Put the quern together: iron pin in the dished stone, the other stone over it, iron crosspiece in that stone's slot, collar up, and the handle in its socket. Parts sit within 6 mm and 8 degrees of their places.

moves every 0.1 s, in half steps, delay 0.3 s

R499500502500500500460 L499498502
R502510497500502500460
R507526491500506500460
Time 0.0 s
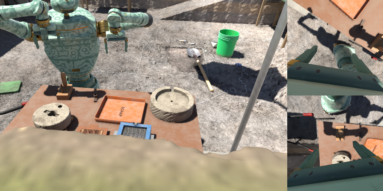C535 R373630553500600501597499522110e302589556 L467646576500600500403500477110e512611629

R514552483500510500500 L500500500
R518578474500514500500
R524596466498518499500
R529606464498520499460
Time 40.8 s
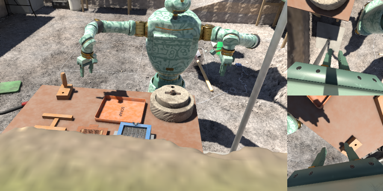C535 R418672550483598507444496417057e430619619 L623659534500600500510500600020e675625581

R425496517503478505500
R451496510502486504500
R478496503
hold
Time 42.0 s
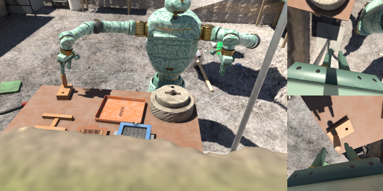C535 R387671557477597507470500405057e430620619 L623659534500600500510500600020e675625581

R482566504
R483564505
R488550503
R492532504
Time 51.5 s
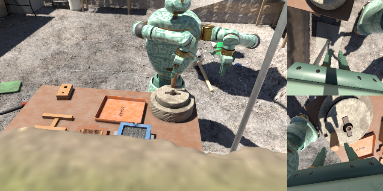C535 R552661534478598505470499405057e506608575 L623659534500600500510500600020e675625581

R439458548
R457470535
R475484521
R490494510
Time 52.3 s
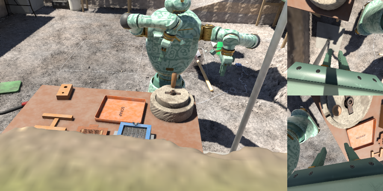C535 R535643547479598505470498405057e485598581 L623659534500600500510500600020e675625581

hold
hold
hold
hold
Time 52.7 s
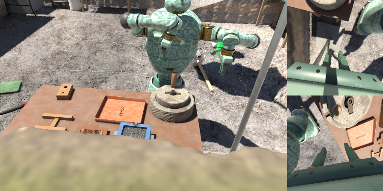C535 R535643547479598505470499405057e485597581 L623659534500600500510500600020e675625581

hold
hold
hold
hold
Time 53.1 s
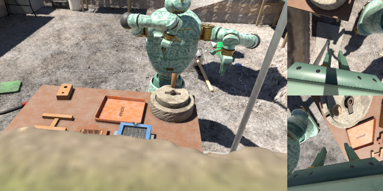C535 R535643547479598505470499405057e485597581 L623659534500600500510500600020e675625581

done
